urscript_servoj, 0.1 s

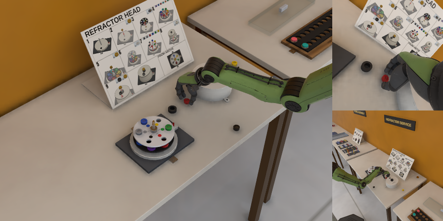R joints 26 17 66 -59 27, 618 -353 23, 0 0 -100, 87 -50 0, 31, tips 15 24 125, 23 70 126, 6 70 125, -10 41 66. Torso joints 826. Base. Camera 255 951 1286, 23 -68 -70, -94 -33 1
servoj([0.4540, 0.3044, 1.1538, -1.0360, 0.4644])
rq_move(173)
set_thumb([0.015, 0.024, 0.125])
set_index([0.023, 0.070, 0.126])
set_middle([0.006, 0.070, 0.125])
set_ring([-0.010, 0.041, 0.066])
set_torso([0.826])
set_base([0.000, 0.000, 0.0000])

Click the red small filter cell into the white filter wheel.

servoj([0.4503, 0.3033, 1.1377, -1.0084, 0.4654])
set_ring([-0.010, 0.040, 0.065])
set_base([0.000, 0.000, 0.0005])
